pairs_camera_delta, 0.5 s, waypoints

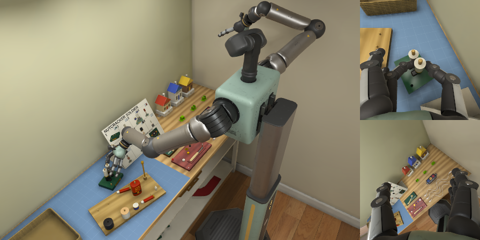R 312 -504 1745, -41 30 86, 91 10 39, 126, tips 0 -75 145, 23 74 147, 0 74 147, -23 74 147. L -420 270 1669, -60 79 9, -57 -51 65, 15, tips 0 17 144, 23 -78 145, 0 -16 146, -23 -78 145. Base. Camera 1366, -4 -77 -64

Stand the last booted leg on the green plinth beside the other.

R: position x=+0 y=+0 z=+1 rotation rx=+0.1 ry=+0.0 rz=+0.0 | L: position x=+0 y=+3 z=+2 rotation rx=+0.1 ry=-0.2 rz=-0.3 grip=-14 thumb thumb_x=+0 thumb_y=-28 thumb_z=-15 index index_x=+0 index_y=+0 index_z=+0 middle middle_x=+0 middle_y=+44 middle_z=-29 ring ring_x=+0 ring_y=+0 ring_z=+0 | base forward=+0 left=+0 turn_left=+0.0
